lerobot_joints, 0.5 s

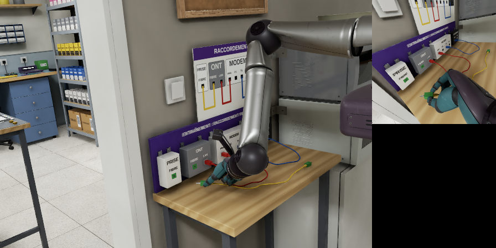R joints -6 87 37 104 43 -88 38, 512 188 72, 69 28 -67, 36 -93 -1, 4, tips 16 32 124, 16 58 126, 7 45 63, -10 42 56, -22 42 52. Torso joints 843. Base. Camera -172 893 522, 71 -65 -26, -69 -72 -8
{"j1.pos": -5.9, "j2.pos": 87.1, "j3.pos": 37.0, "j4.pos": 103.8, "j5.pos": 42.9, "j6.pos": -88.0, "j7.pos": 37.9, "grip.pos": 4, "thumb_x.pos": 15.6, "thumb_y.pos": 32.5, "thumb_z.pos": 124.4, "index_x.pos": 16.2, "index_y.pos": 57.6, "index_z.pos": 125.5, "middle_x.pos": 6.6, "middle_y.pos": 45.0, "middle_z.pos": 62.9, "ring_x.pos": -10.1, "ring_y.pos": 42.3, "ring_z.pos": 56.2, "little_x.pos": -21.8, "little_y.pos": 41.6, "little_z.pos": 51.5, "t1.pos": 843.2, "forward.pos": 0.0, "left.pos": 0.0, "turn_left.pos": 0.0}

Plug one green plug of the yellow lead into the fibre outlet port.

{"j1.pos": -13.3, "j2.pos": 95.2, "j3.pos": 48.0, "j4.pos": 67.8, "j5.pos": 66.2, "j6.pos": -94.9, "j7.pos": 29.4, "grip.pos": 0, "thumb_x.pos": 15.6, "thumb_y.pos": 40.9, "thumb_z.pos": 121.6, "index_x.pos": 17.0, "index_y.pos": 49.6, "index_z.pos": 122.7, "middle_x.pos": 6.6, "middle_y.pos": 45.0, "middle_z.pos": 63.9, "ring_x.pos": -10.2, "ring_y.pos": 42.5, "ring_z.pos": 56.0, "little_x.pos": -21.4, "little_y.pos": 41.6, "little_z.pos": 51.4, "t1.pos": 843.3, "forward.pos": 0.2, "left.pos": 0.0, "turn_left.pos": 0.0}
